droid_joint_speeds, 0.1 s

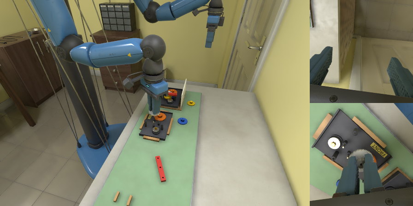R joints 1 5 98 0 -103 -58, 467 -219 932, 0 0 -100, -84 54 0, 13. L joints 1 30 85 0 -115 -1, 596 226 1061, 0 0 -100, 0 100 0, 94. Torso joints 815. Base. Camera 642 -655 1312, -30 74 -60, 93 36 -2

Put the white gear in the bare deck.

[0.00, -0.01, -0.15, 0.00, 0.16, 0.00, 0.92, 0.00, 0.01, -0.01, 0.00, 0.01, 0.00, 0.00, 0.000, 0.000, 0.000, 0.00]
